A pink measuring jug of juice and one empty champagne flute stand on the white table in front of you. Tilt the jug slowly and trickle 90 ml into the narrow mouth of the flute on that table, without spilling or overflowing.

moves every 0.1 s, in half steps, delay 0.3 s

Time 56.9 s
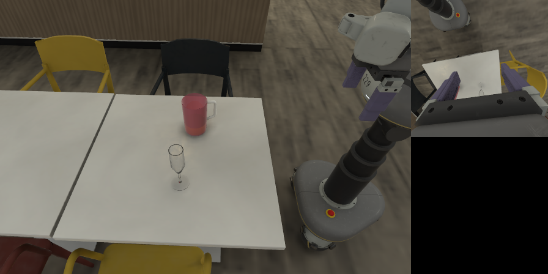C547 R583581349500600500495500400094e639482398

hold
R500504500
R500514500e500514500
R500528500e500530500
R500546500e500546500
R500562500e498556498
R500568500e498560498
R500570502e498562498
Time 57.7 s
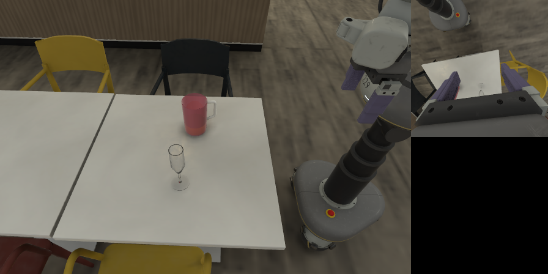C547 R583584349500600500495500400094e639483398

R502564500e500562500
R502560502e500562500
R502558500e500560502
R500558500e500560500
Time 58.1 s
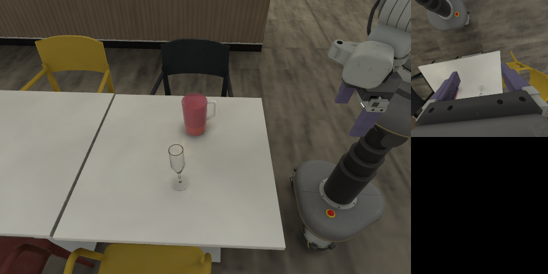C547 R583593349500600500494500400094e638492398

R500560500e500560500
R500560500e500560500
R500558500e500560500
R500556500e500560500
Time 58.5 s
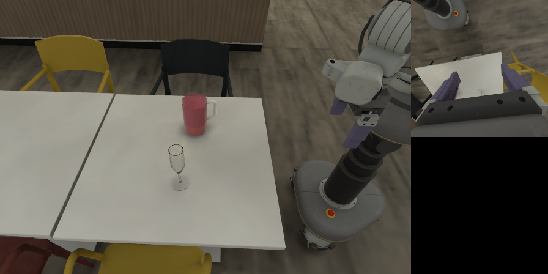C547 R583602349500600500494500400094e638501398

R500554500e502558502
R500544500e505554503
R500530500e505540503
hold
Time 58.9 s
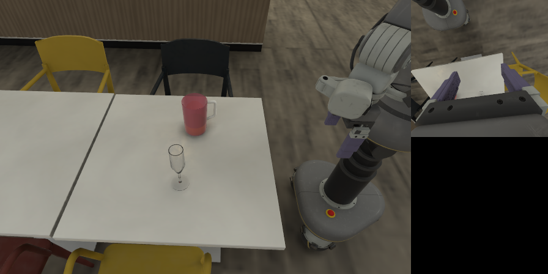C547 R583611349500600500495500400094e638510398

hold
hold
hold
R487506520
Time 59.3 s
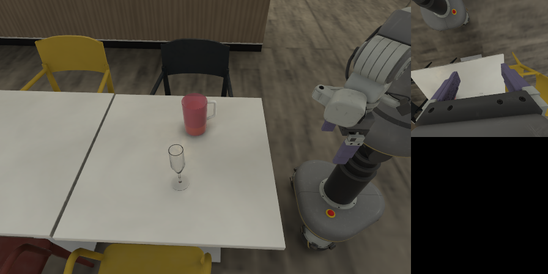C547 R583616349500600500495500400094e639517398

R474508542500500500497
R455514567500500502500
R441516585500500502493
R429520599501500504500
R419522613501500506490
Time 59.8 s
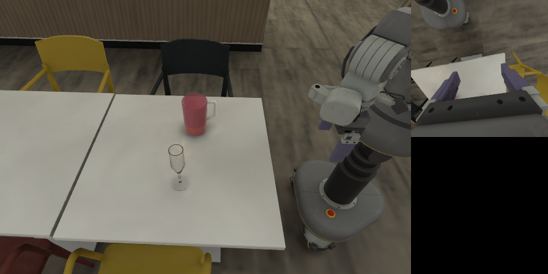C547 R581617352500600500494500400094e638517399

R412524622501500510500
R407524626500500512497
R407524628500500514500
R405526629501500518496
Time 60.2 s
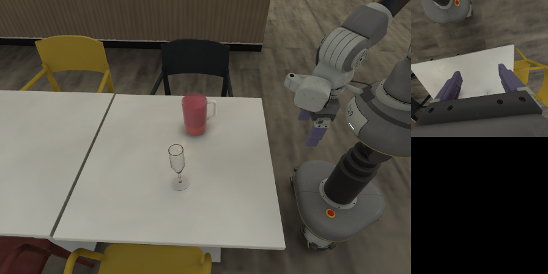C547 R570620366498600500495500400083e634518403

R403526629503500520500
R403526629503500524497
R401528629504500526500
R401528627502500528496
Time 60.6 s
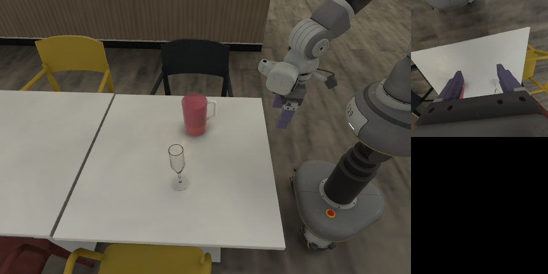C547 R556623385491600500495499400076e629520410

R401528627502500530500
R399530626503500534497
R399530626503500536500
R397532624504500540496
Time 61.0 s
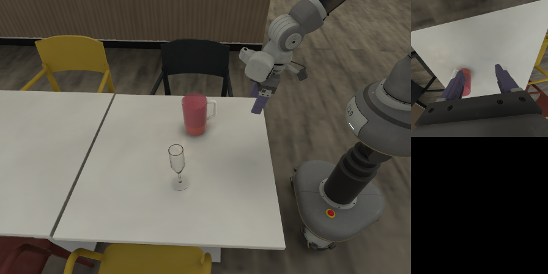C547 R541628404479598501495500400069e623523416

R395532624502500542500
R396534622502500544497
R399536615502500544500
R404538607504502542496
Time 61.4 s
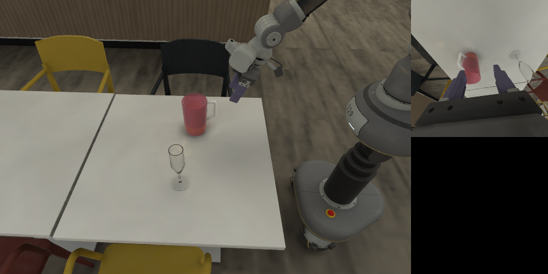C547 R526632422462593502495500400062e617527424

R412538591503502538500
R422540576502500530497
R437540555501500522500
R451538539
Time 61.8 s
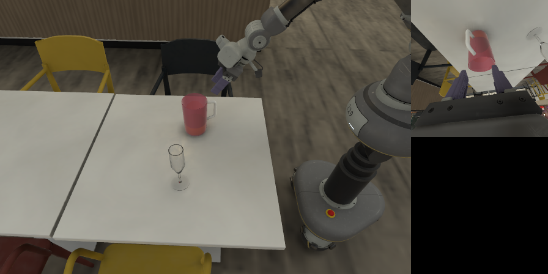C547 R511638439444583503495500400055e610535434

R469528521
hold
hold
hold
